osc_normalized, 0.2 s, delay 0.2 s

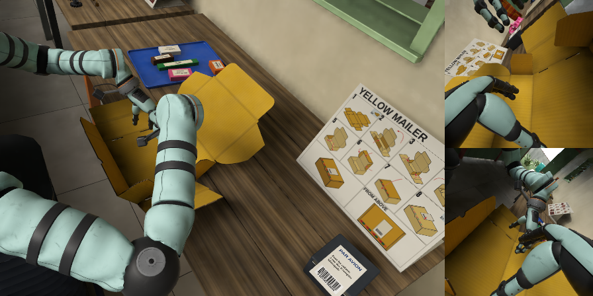R 447 -97 185, 4 8 -100, 7 99 8, 81, tips 13 -11 103, 18 88 105, 4 90 105. L 476 54 91, 8 -11 -99, -58 81 -14, 81, tips 12 11 103, 18 -89 104, 4 -86 106. Base. Camera 226 -663 776, 42 57 -70, 87 -49 12

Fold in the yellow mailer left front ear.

[0.067, 0.183, -0.181, -0.039, 0.028, -0.072, -1.00, 0.000, 0.000, 0.000, 0.000, 0.000, 0.000, 0.000, 0.000, 0.000, -0.181, 0.113, 0.047, -0.179, -0.113, -0.023, -1.00, 0.000, 0.000, 0.000, 0.000, 0.000, 0.000, 0.000, 0.000, 0.000, 0.000, 0.000, 0.000]
